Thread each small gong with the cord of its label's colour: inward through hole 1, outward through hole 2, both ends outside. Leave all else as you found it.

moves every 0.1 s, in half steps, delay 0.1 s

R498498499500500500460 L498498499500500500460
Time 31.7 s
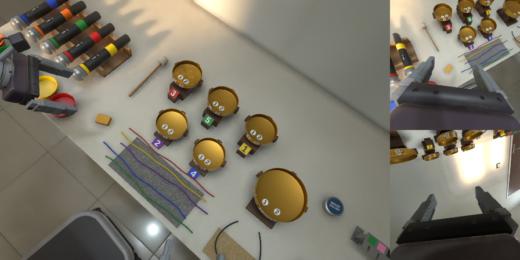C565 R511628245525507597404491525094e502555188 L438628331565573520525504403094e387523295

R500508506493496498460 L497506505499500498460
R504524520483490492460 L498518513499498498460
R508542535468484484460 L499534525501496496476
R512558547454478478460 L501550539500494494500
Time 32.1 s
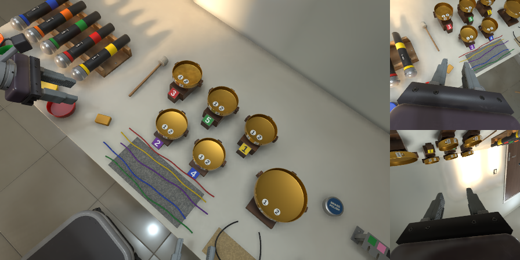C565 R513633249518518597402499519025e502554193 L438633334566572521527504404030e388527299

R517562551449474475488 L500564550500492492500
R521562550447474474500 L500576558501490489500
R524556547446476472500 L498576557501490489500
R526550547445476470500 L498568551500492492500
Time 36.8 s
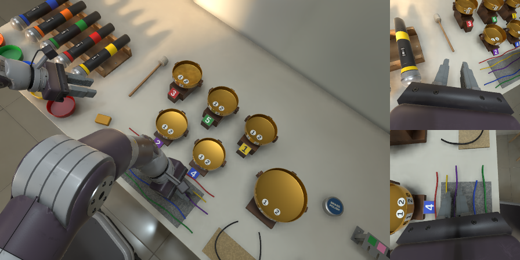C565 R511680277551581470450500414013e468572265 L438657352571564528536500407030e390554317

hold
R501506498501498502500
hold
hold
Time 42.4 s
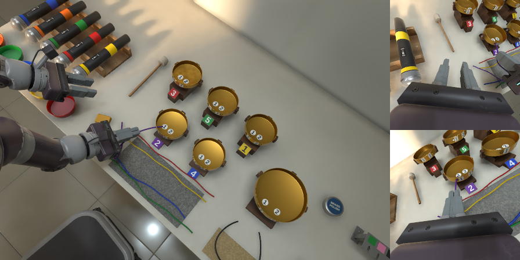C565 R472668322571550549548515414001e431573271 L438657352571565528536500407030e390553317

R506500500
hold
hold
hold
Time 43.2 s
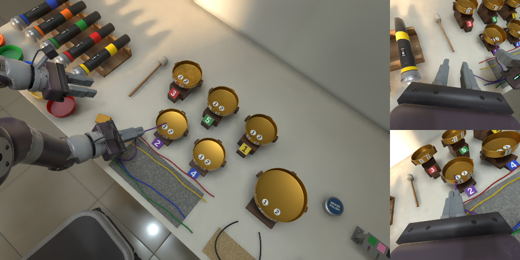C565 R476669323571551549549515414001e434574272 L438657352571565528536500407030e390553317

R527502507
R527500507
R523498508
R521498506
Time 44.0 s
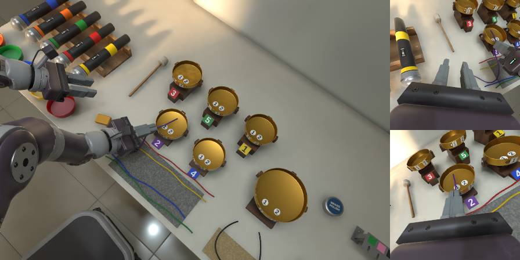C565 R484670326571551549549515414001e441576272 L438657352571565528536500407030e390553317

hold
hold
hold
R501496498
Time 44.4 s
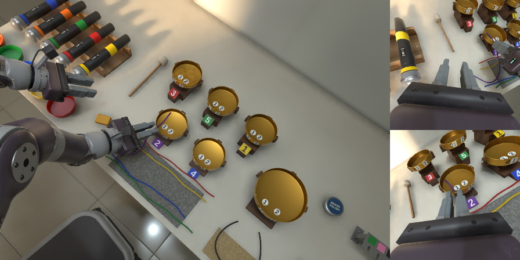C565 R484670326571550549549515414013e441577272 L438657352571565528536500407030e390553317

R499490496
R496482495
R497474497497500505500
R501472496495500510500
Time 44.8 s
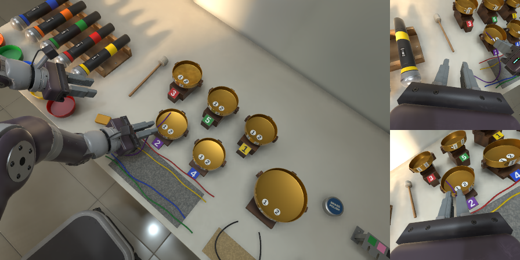C565 R484668326571551549549515414013e441575272 L438657352571565528536500407030e390553317

R508478500488498522500
R513486502482498537500
R518492503476500545500
R517496501472500548500
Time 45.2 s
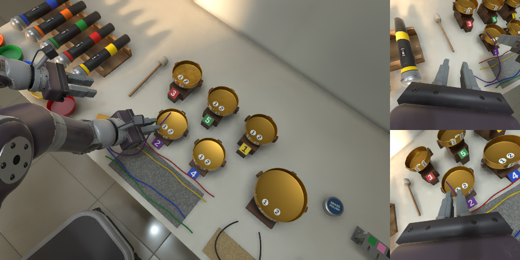C565 R486664326559569543546516413013e446564270 L438657352571564528536500407030e390554317

R513494502477500542500
R510492505485498534500
R507494502488500529500
R509494502485500527500
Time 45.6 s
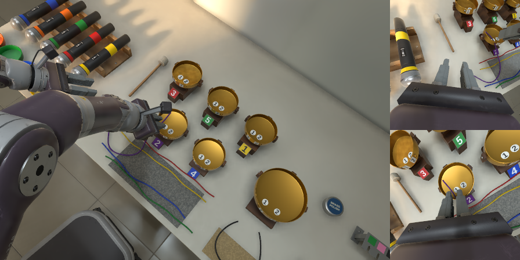C565 R489663327536588531541514410013e455558267 L438657352571565528536500407030e390553317

R510496499482500532500
R509496502480500537500
R504494501483498534500
R500496500489498526500
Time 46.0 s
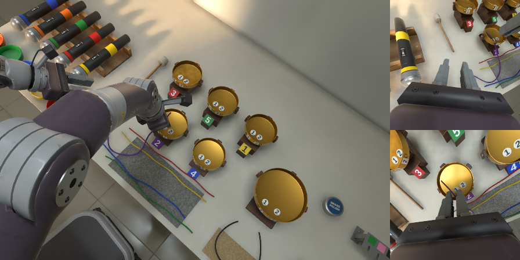C565 R491663328515597518538511408013e463562266 L438657352571565528536500407030e390553317

R499496498494498514500
hold
hold
hold
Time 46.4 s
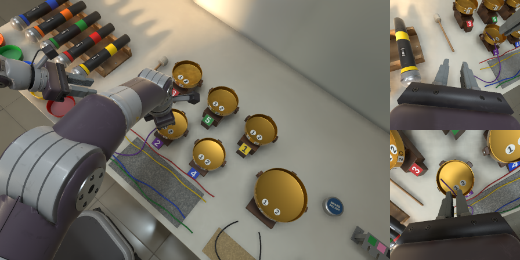C565 R491662328506599514538511408013e466567266 L438657352571564528536500407030e390553317

R500504500502504501500
R501512502505508503500
R501520504507512504500
R499526504510516505500
R497528505510514505500
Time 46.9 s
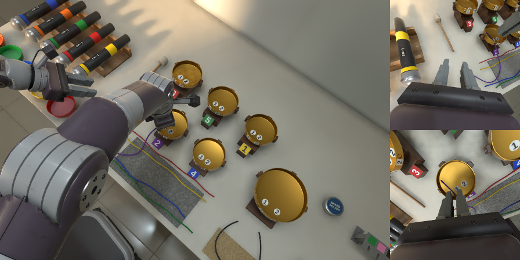C565 R491665329505598517532514406013e467570266 L438657352571565528536500407030e390553317

R499526504507512504500
R501522504
R501516502502502501500
R500510500
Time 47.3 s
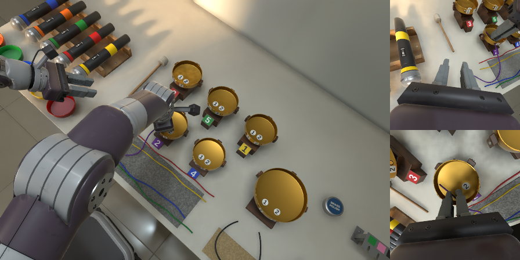C565 R491671331503598521524520405013e467574266 L438657352571565528536500407030e390553317

R500506500
hold
hold
R499498498502500499487
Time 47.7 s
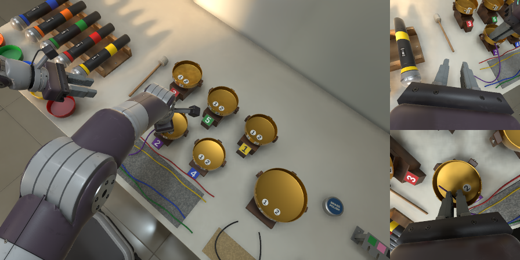C565 R491673331503598522523520405013e467577266 L438657352571565528536500407030e390553317

hold
hold
hold
hold
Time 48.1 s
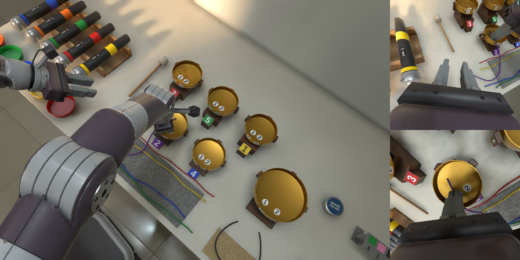C565 R491673332503597522523521405002e467576266 L438657352571565528536500407030e390553317

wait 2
R503496497
R508496498
R514494498
R520490498
R525488499500498500500
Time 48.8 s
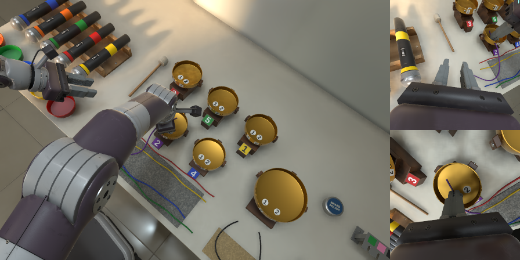C565 R493673332503597522523521405002e468577266 L438657352571565528536500407030e390553317

R523490500
R516492499
R510494499
hold
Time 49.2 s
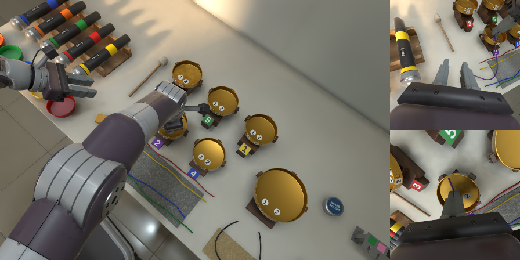C565 R498671332503598522524521405002e470579265 L438657352571565528536500407030e390553317

R501498496500500500511
hold
hold
hold
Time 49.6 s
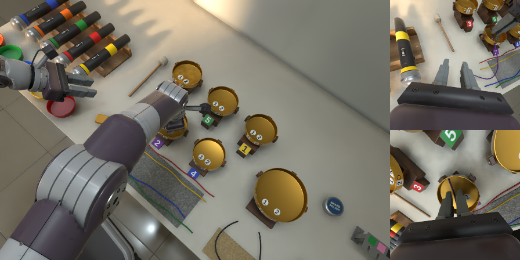C565 R498671332503598522524521405013e471580265 L438657352571565528536500407030e390553317

R499496498
R499492496
R499486496
R494476493498498499500
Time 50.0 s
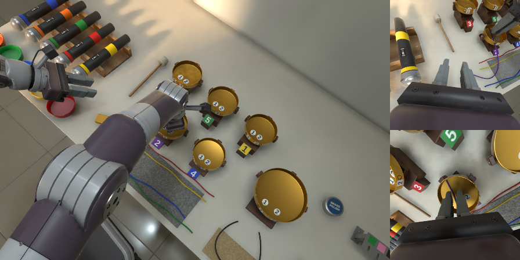C565 R498670332503598522524521405013e471579265 L438657352571565528536500407030e390553317

R488470489495494497500
R476470482492490494500
R469472480488486493500
R472478483488486495500
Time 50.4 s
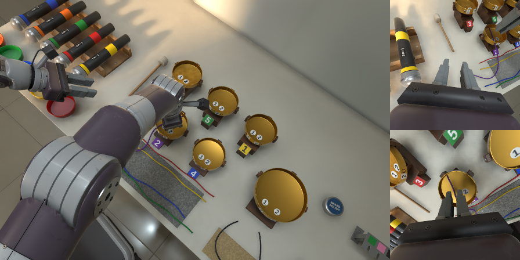C565 R495664330505598518530516406013e468570265 L438657352571565528536500407030e390553317

R482488487493490496500
R491494492
R497496497
R499498496
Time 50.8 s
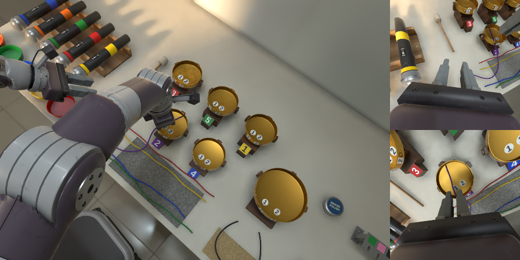C565 R491662328506599513536510407013e466568266 L438657352571565528536500407030e390553317

hold
hold
R502502499501500502500
R505510503503502503500
R510520505508504506500
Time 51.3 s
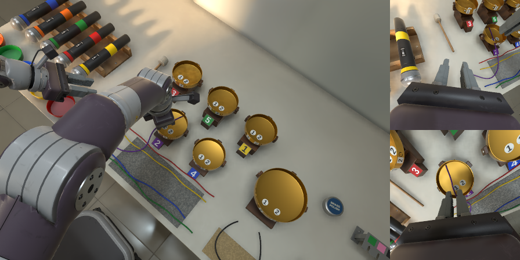C565 R491662328506599513536510407013e466568266 L438657352571564528536500407030e390553317

R513526509510504507500
R513528509510504507500
R511528509508504506500
R506524507506502505500
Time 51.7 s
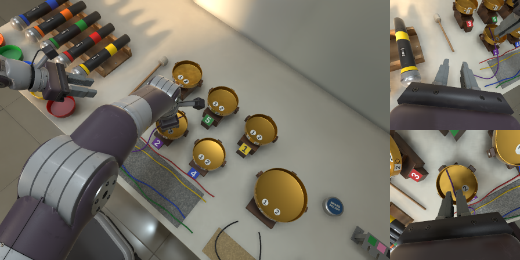C565 R494668331501598519533518407013e469575265 L438657352571565528536500407030e390553317

R501518502
R500510500
R500506500
hold
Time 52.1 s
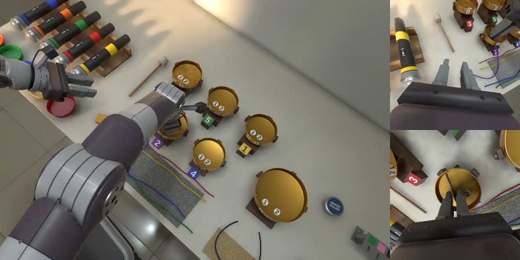C565 R495673332499598521531520407013e470581265 L438657352571565528536500407030e390553317

hold
R499500496502500499487
hold
R499498498500500500500
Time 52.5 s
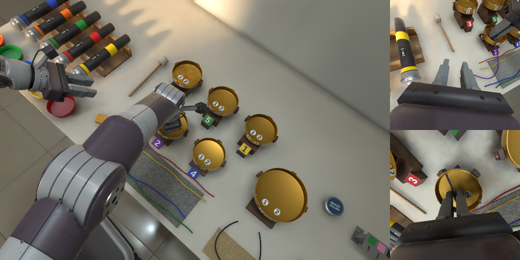C565 R495673332500598522531521407003e470581265 L438657352571565528536500407030e390553317

hold
hold
hold
hold
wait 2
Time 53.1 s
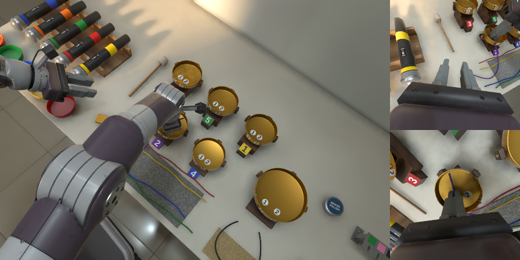C565 R495673332500598521531520407003e470581265 L438657352571565528536500407030e390553317

R499496496
hold
hold
hold
R503494497500506500500
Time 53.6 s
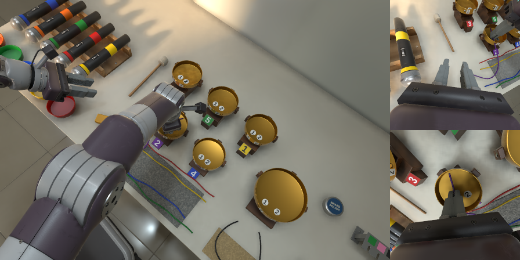C565 R494673332500598521531520407003e470581265 L438657352571565528536500407030e390553317

R507488496500512500500
R514478498502522501500
R518472499502532501500
R521470500503536503500
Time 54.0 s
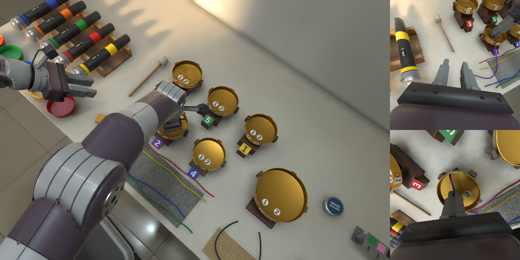C565 R497670332502597522519522404003e470579265 L438657352571565528536500407030e390553317

R521470500503538503500
R516472499503544503500
R510476499501550504500
R503484497502556506500
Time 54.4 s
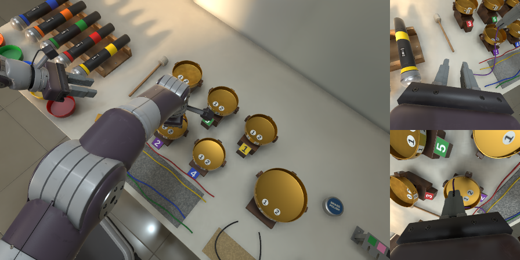C565 R501664333507597523488524404003e471575264 L438657352571565528536500407030e390553317

R498488499502560506500
R494492500502564508500
R491496498504568507500
R491498498506566505500
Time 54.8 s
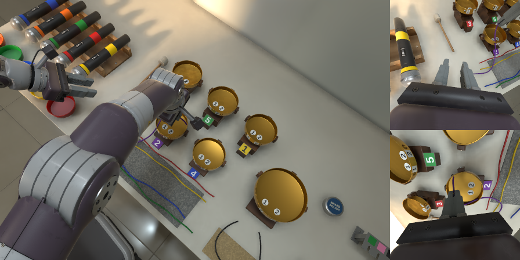C565 R500662333513597520439523424003e468573266 L438657352571565528536500407030e390553317

R493500498507564504500
R494504500510566505500
R494506500510568505500
R493506498509566504500
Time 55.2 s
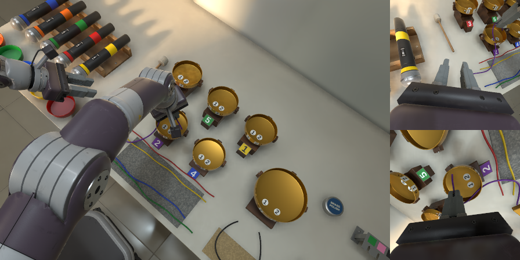C565 R499663334518597518412524458003e466573266 L438657352571565528536500407030e390553317

R494508495509562504500
R496510495511560503500
R496512495511560503500
R498508494507544502500
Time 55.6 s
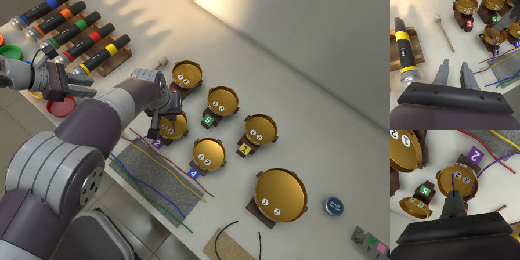C565 R498666334525596515403523510003e463577268 L438657352571565528536500407030e390553317

R500504494504526501500
R499500496502514501500
R499498496
hold
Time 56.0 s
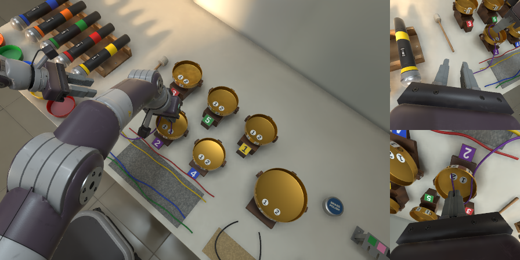C565 R498667333526596513405522523003e463578268 L438657352571565528536500407030e390553317

hold
R498496494
R500494492
R499490488
R498488486
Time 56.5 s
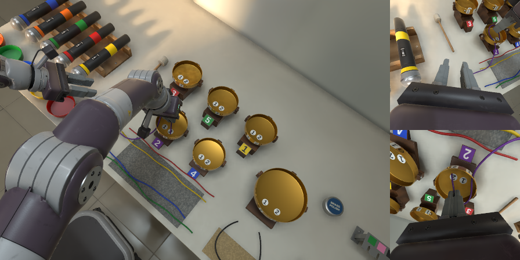C565 R498667333526596513405522523003e463577268 L438657352571565528536500407030e390553317

R498490486
R499492488
hold
R499496496
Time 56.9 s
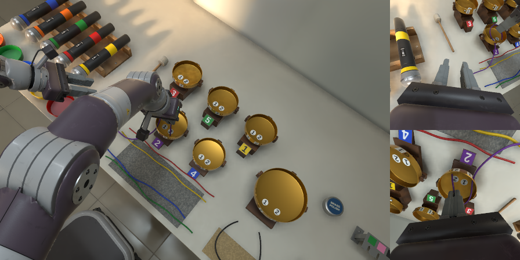C565 R497665331526596513405522523003e463572268 L438657352571564528536500407030e390553317

hold
hold
R500494500
R499490504
R498484507
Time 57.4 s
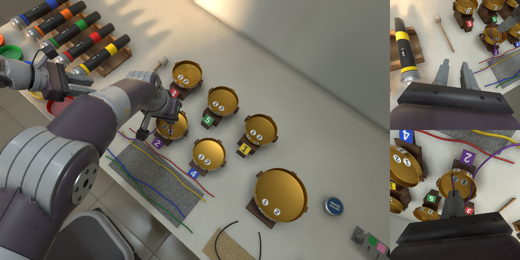C565 R497664331526596513405522523003e463572268 L438657352571565528536500407030e390553317

R497480505
R498484494
R498492480
R497498470
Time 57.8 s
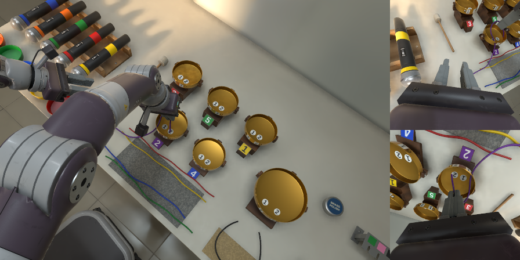C565 R497661332526596513405522523003e462570268 L438657352571565528536500407030e390553317

R497502470
R500510477
R500516487
R500522494
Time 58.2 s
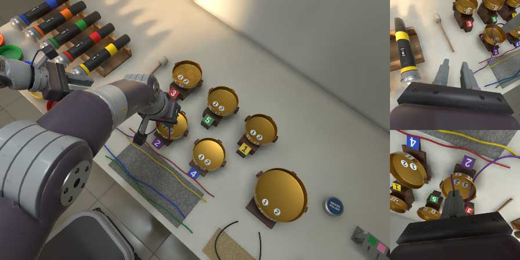C565 R496663326526596513405522523003e463566267 L438657352571564528536500407030e390553317

R499524496
R499524496
R498524494
R500522494
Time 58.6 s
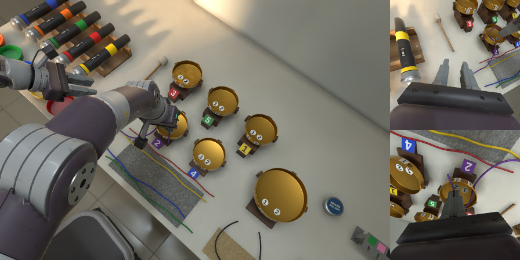C565 R496668326526596513405522523003e463569267 L438657352571565528536500407030e390553317

R500518494
R500512494
R500506494
hold
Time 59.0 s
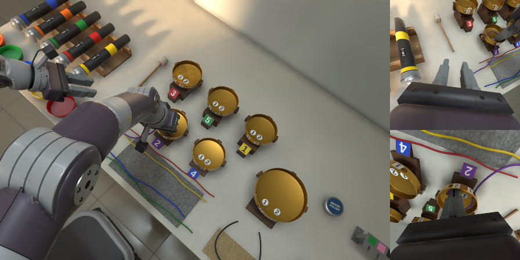C565 R496672325526596513405522523003e463572267 L438657352571565528536500407030e390553317

R499500496
R500498500
R500496506
R500496515
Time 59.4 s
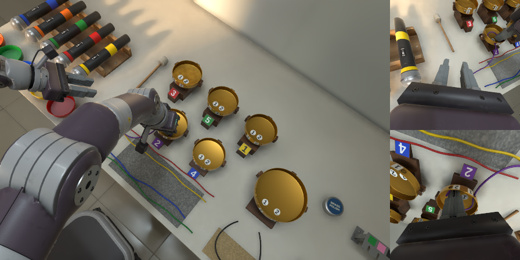C565 R496673325526596513405522523003e463573267 L438657352571565528536500407030e390553317

R502494520
R503492524502500499500
R503492524
R502492520
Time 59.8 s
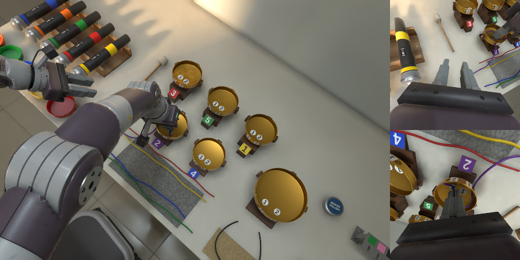C565 R497672330526596513405522523003e463577268 L438657352571565528536500407030e390553317

R501490516
R501492510
R501494504
hold
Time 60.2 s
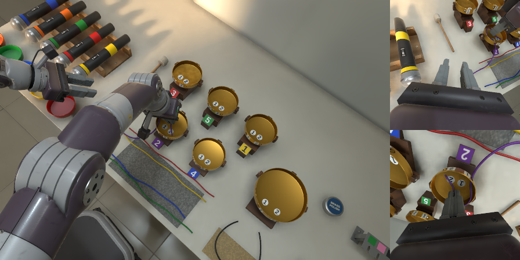C565 R497670334526596513405522523003e462582268 L438657352571565528536500407030e390553317

hold
hold
R496496495
R494492493
R491488490
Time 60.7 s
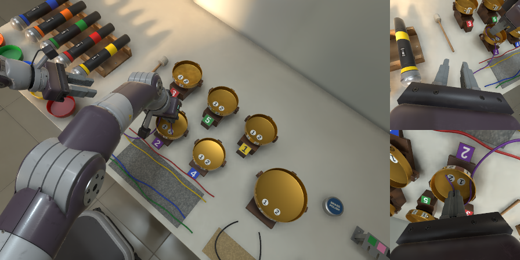C565 R497670334526596514405522523003e462582268 L438657352571565528536500407030e390553317

R488488487
R488490487
R493492490
hold
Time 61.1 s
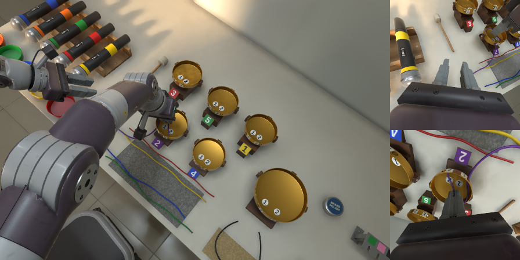C565 R495668333526596514405522523003e461576268 L438657352571564528536500407030e390553317

hold
hold
R501496498
R503494497
R504494499
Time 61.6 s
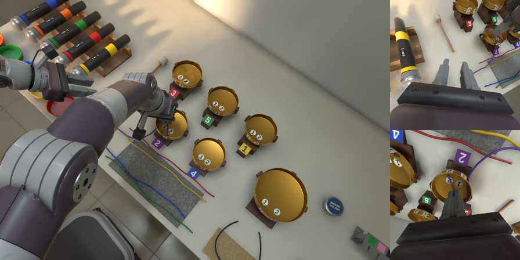C565 R495668332526596514405522523003e461576268 L438657352571565528536500407030e390553317

R504496499
hold
R501498496
hold
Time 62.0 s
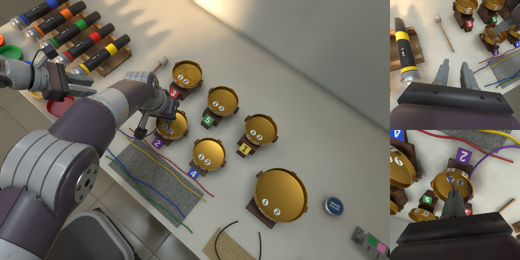C565 R496667333526596514405522523003e462576268 L438657352571565528536500407030e390553317

hold
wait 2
R498496494
R498496492
R498498492
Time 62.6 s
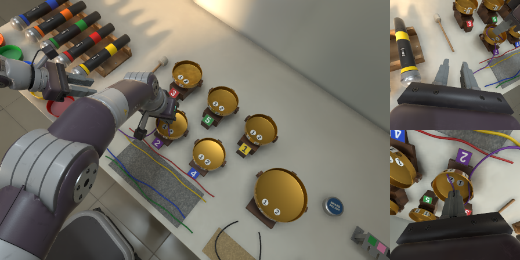C565 R495667332526596514405522523003e462575268 L438657352571565528536500407030e390553317

R499498490
R500500487
R502500485
R502502485
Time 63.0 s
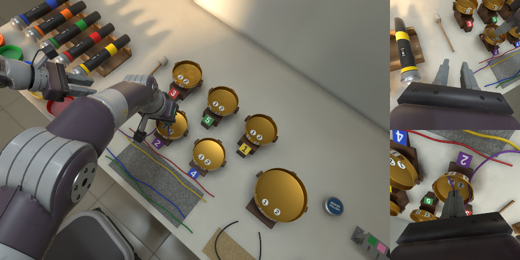C565 R495668330526596514405522523003e462573268 L438657352571565528536500407030e390553317

R502504485
R501504483
R501504481
R500506479
